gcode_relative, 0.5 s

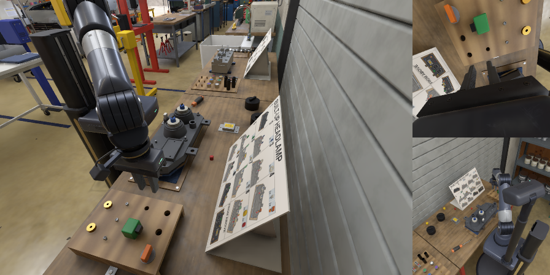R 419 -435 1012, 0 1 -100, -100 4 0, 27. Base. Camera 649 -701 1417, -20 76 -63, 97 23 -3

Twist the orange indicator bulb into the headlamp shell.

G91 G1 X32.2 Y-103.1 Z-17.2 A0.4 B0.1 C0.5 S27.0
